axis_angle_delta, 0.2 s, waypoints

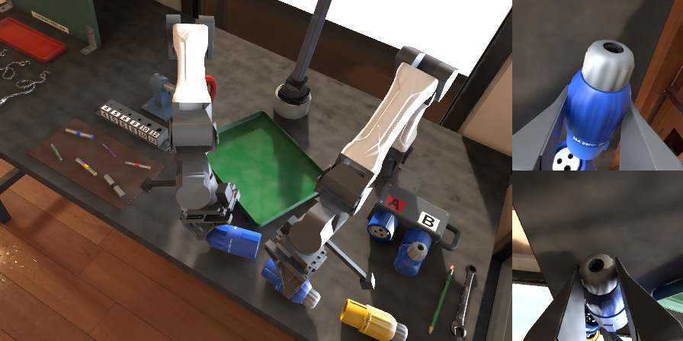R 483 30 31, 2 42 -91, -95 -27 -15, 33. L 484 252 28, 35 -23 -91, 92 -12 38, 51. Camera 866 285 806, -59 -24 -77, -50 86 11

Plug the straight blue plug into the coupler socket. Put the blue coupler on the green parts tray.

right rotation: 0.36 -0.17 -0.91 0.3; gripper: 2.3
left gripper: 4.1
